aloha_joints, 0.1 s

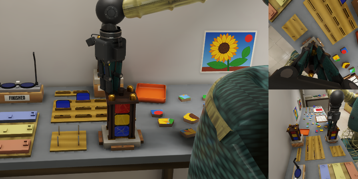R joints 123 2 75 96 123 75 53, 586 257 975, 0 0 -100, 53 -85 0, 16. Torso joints 481. Base. Camera -481 383 1426, 90 -17 -40, -17 -98 3
[2.155, 0.041, 1.306, 1.673, 2.144, 1.315, 0.918, 0.15, 0.481, 0.000, 0.000, 0.000]

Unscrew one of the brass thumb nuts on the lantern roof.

[2.091, 0.054, 1.374, 1.670, 2.085, 1.380, 0.490, 0.08, 0.481, 0.000, 0.000, 0.000]
